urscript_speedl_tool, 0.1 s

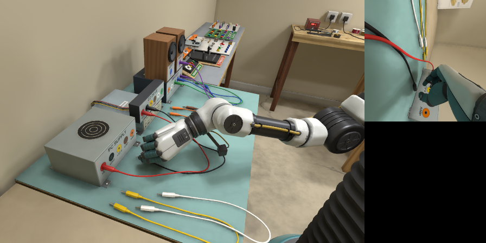R -72 430 437, -77 56 29, -40 -7 -91, 8, tips 15 30 124, 15 64 126, 6 44 74, -10 41 66, -21 39 59. Base. Camera 464, 4 59 81, 100 -6 0

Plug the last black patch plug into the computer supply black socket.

speedl(in_tool([0.047, 0.001, 0.031, 0.00, 0.00, 0.00]), a=5)
rq_move(232)
set_thumb([0.000, 0.000, 0.000])
set_index([0.000, 0.000, 0.000])
set_middle([0.000, 0.000, 0.000])
set_ring([0.000, 0.000, 0.000])
set_little([0.000, 0.000, 0.000])
set_base([0.000, 0.000, 0.00])
